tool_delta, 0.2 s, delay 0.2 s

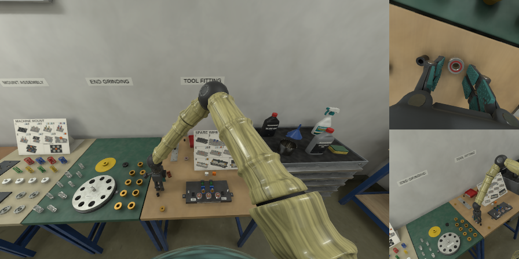R -224 798 490, 0 100 0, -3 0 100, 52. Base. Head -17 36. Camera 1698, 0 58 81, 100 0 0

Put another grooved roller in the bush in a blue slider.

R500500499500500500470 B500500500 E501500
